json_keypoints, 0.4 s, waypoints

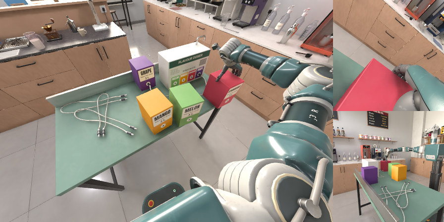R 516 -611 183, 0 0 -100, 10 -100 0, 96, tips 15 -25 117, 21 116 117, 4 116 119, -12 117 115, -28 108 100. Base. Camera 122 -35 612, 56 -24 -80, -40 -92 0
{"arm": {"points": [515.3, -611.5, 303.4, 509.7, -553.4, 183.6, 521.3, -668.8, 183.2], "thumb": [15.4, -24.7, 116.9], "index": [20.8, 116.0, 117.5], "middle": [4.1, 116.0, 119.2], "ring": [-12.2, 116.6, 115.4], "little": [-27.7, 107.6, 100.0]}, "base": [0.0, 0.0, 0.000]}

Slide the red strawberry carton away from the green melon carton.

{"arm": {"points": [519.8, -648.7, 307.2, 513.4, -590.6, 187.4, 527.5, -705.8, 187.0], "thumb": [12.7, 22.8, 126.1], "index": [20.3, 88.1, 124.2], "middle": [4.0, 100.2, 121.5], "ring": [-12.4, 111.8, 117.0], "little": [-28.1, 109.8, 98.2]}, "base": [0.0, 0.2, 0.001]}
